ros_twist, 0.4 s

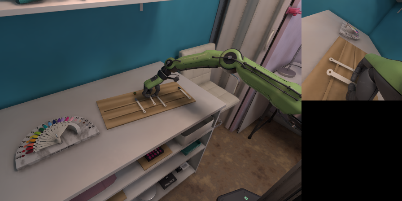R 495 -663 38, 8 0 -100, 100 -2 8, 0, tips 17 35 107, 19 55 108, 6 43 70, -10 41 62. Base. Camera 751 69 659, -26 -72 -64, -95 30 4

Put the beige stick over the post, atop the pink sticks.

twist: {linear: {x: 0.032, y: -0.055, z: 0.014}, angular: {x: -0.26, y: -0.56, z: -0.28}}
gripper: {position: 0.000}
thumb: {thumb_x: 0.000, thumb_y: 0.000, thumb_z: 0.000}
index: {index_x: 0.000, index_y: 0.000, index_z: 0.000}
middle: {middle_x: 0.000, middle_y: 0.000, middle_z: 0.000}
ring: {ring_x: 0.000, ring_y: 0.000, ring_z: 0.000}
cmd_vel: {linear: {x: 0.000, y: 0.000}, angular: {z: 0.000}}
